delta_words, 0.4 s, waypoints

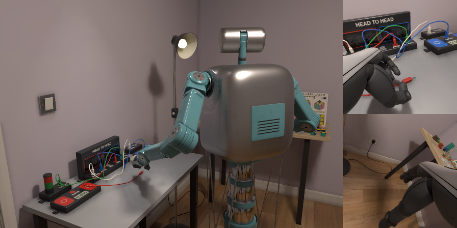R 538 669 1742, 0 100 0, -39 0 92, 96, tips 15 -12 123, 21 106 124, 4 106 125. L -159 611 1331, 22 81 54, 90 6 -44, 10, tips 18 -29 107, 17 -65 108, 6 -43 74. Base. Camera 657, 0 23 97, 100 1 0

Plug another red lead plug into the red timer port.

R right 0t500500500 L down 9 near 3 tipaway 3 ccw 4 tipright 5 close 1t500500500i500500500m500500500
